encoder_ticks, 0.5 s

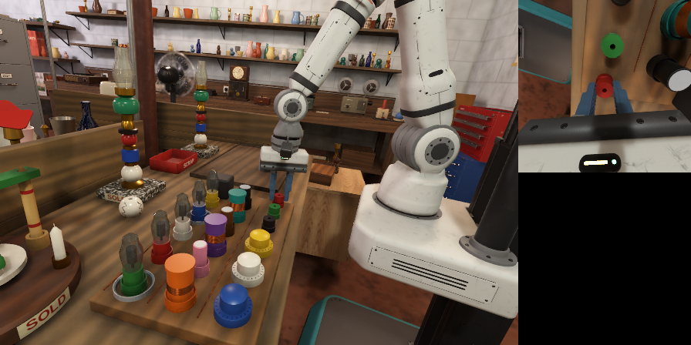R joints -27 14 139 0 27 -89, 359 154 55, 0 0 -100, 90 43 0, 25. Torso joints 384. Camera 167 747 340, 37 -86 -35, -90 -42 9
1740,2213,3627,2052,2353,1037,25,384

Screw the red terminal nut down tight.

1739,2214,3626,2052,2352,1769,0,384
